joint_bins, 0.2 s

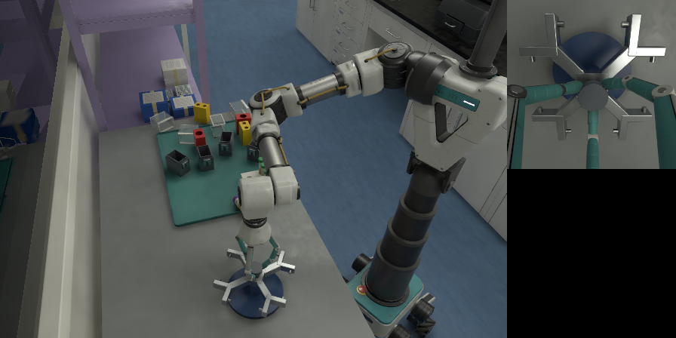R joints 67 37 -75 98 72 -92 -34, 597 -165 126, -1 1 -100, -3 100 1, 32, tips 0 -20 198, 21 10 199, -21 14 199. Torso joints 446. Base. Camera 1022 299 1054, -50 -56 -66, -75 66 1

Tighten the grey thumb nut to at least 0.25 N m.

126 127 132 128 126 125 211 62 128 128 128 128 128 128 127 127 128 127 128 128 128
